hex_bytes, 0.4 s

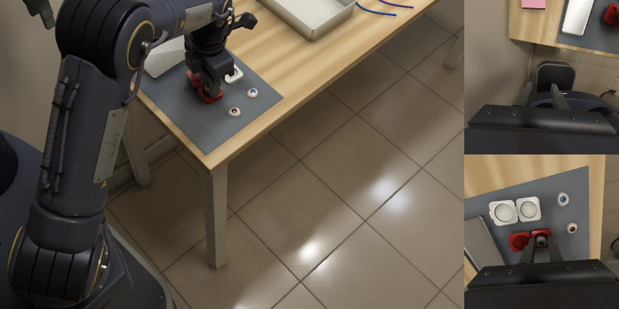R -33 831 654, 0 100 0, 55 0 -83, 25. L -343 675 692, 0 100 0, 72 1 -69, 38. Camera 866, 1 86 50, 100 -2 0

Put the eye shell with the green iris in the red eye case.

80B802856800800800CAE8007FF800800800800A7F
